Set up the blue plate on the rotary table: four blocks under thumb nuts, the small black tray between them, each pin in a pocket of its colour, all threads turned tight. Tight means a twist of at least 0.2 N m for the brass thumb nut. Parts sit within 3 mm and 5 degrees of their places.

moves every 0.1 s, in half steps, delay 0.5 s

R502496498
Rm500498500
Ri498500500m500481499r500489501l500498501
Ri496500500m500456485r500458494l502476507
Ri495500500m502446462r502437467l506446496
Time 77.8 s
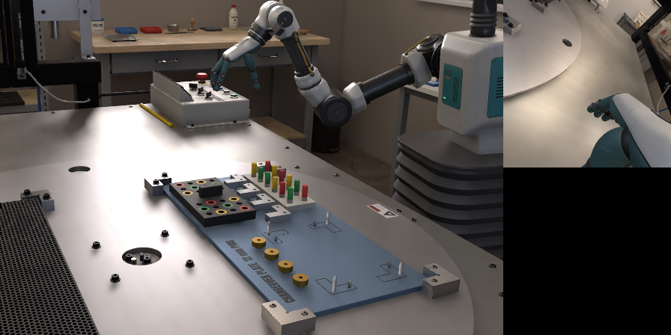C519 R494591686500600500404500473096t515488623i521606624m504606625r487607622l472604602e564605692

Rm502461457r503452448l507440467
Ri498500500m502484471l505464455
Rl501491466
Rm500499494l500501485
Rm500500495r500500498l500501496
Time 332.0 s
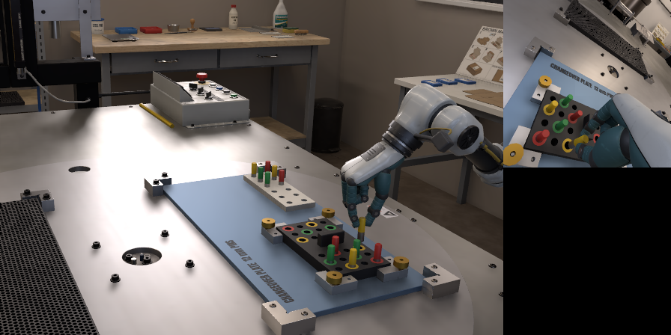C519 R553610504500600501402500481001t515535624i516557626m507545563r490543556l478542551e638596545

hold
R500496500
R500500498
R502506498
R504508498
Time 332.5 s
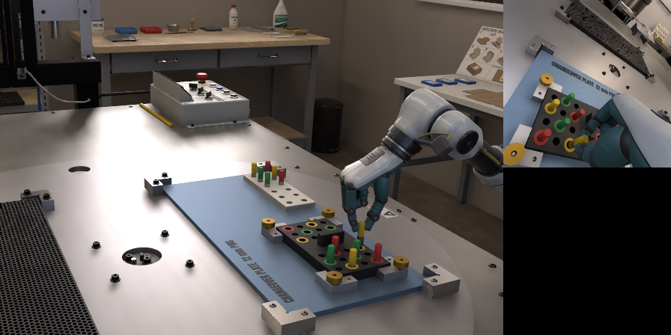C519 R553611504500600501402500481001t515535624i516557626m507545563r490543556l478542551e639597545

R504510500
R504508500
R504510500
R502508500
R502508500
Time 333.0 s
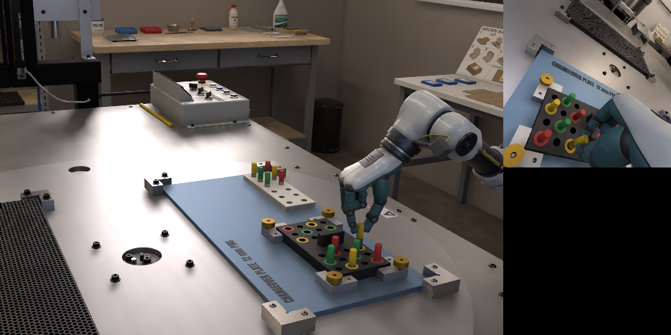C519 R553613503500600501402500481001t515535624i516557626m507545563r490543556l478542551e639597545

hold
hold
hold
Rt501508498i501491497
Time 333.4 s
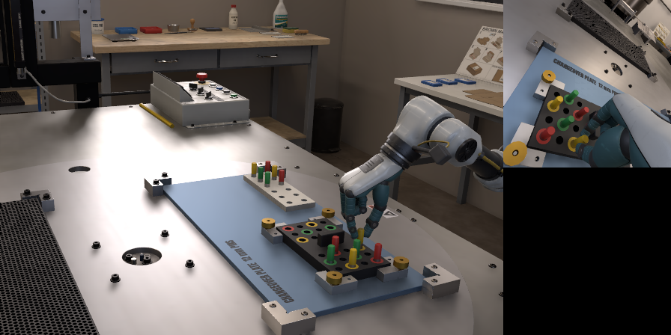C519 R553615503500600501402500481001t515535624i516557626m507545563r490543556l478542551e640598546

Rt500503499i500497499
Rt500499500i500501500
Rt500497500i500503500
Rt500495500i500505500
Rt500493500i499508499m500499505r500498504l500499504
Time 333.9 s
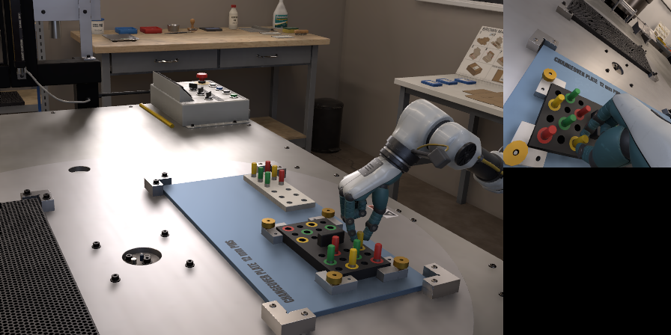C519 R553616503500600501402500481001t515535624i516557626m507545563r490543556l478542551e640598546

Rt500497500i499505499m500499504r500499503l500499503
Rm500499508r500498507l501498505
Rl500500503
Rt500501500i500499500m500501504r500500504l500500503
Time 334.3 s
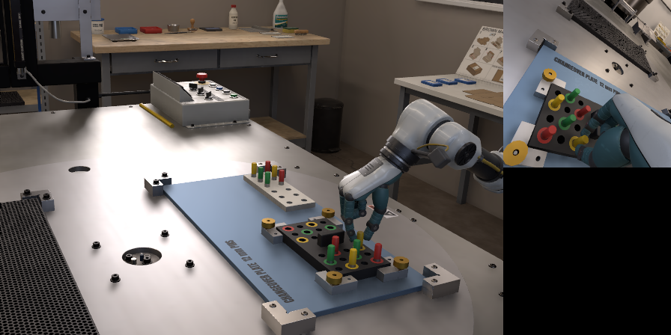C519 R553616503500600501402500481004t515532624i516559626m507545563r490543556l478542551e640598546

R502492500m500500502r500500502l500500502
R502476504m499500502r500500502
R497458514l501500501
R486458545m500500502l501500501
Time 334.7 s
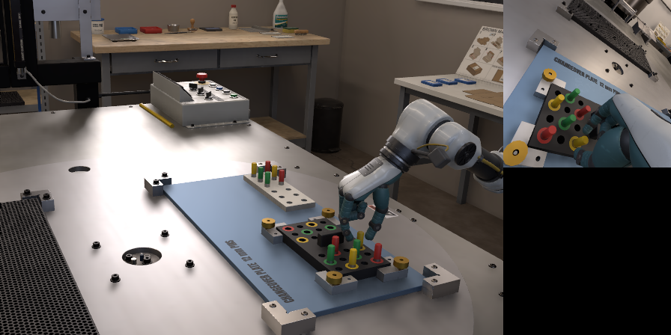C519 R553616503500600501402500481011t515528624i515565625m507543571r490540563l478540556e640598546

R474470579
R465486604l500499501
R461492612
R461496612
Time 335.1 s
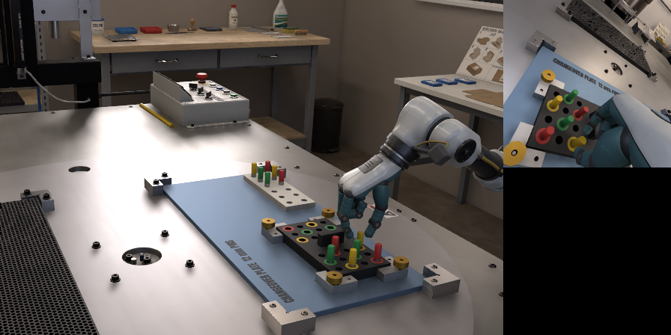C519 R552613504500600501402500481010t515529624i515565625m506543573r490540565l478540558e639597546

R463496612
R463496610
R463496612
R461494612
